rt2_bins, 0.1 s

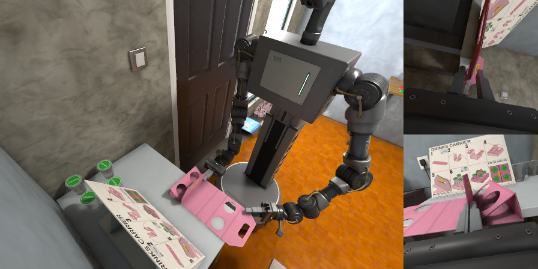R 511 -65 787, 99 13 9, 13 -99 5, 1. L 472 181 761, 74 -68 1, -1 1 100, 22. Base. Camera 911 279 1581, -53 -50 -69, -73 68 6

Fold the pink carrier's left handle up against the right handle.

0 128 128 128 128 128 128 254 130 127 128 129 129 128 254 128 128 128
